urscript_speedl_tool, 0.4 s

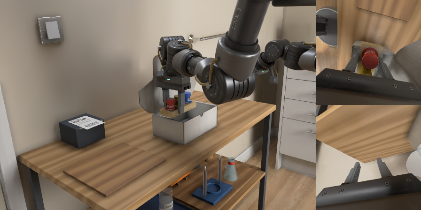R 342 327 1236, -44 71 56, -79 0 -62, 49. L 40 346 989, 0 100 -1, -75 0 66, 51. Base. Camera 1265, -1 32 95, 100 4 0

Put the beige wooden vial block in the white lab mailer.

speedl(in_tool([0.000, 0.000, 0.000, 0.00, 0.00, 0.00]), a=5) # right
rq_move(142) # right
speedl(in_tool([-0.094, 0.008, 0.002, 0.00, 0.00, 0.00]), a=5) # left
rq_move(159) # left
set_base([0.000, 0.000, 0.000])
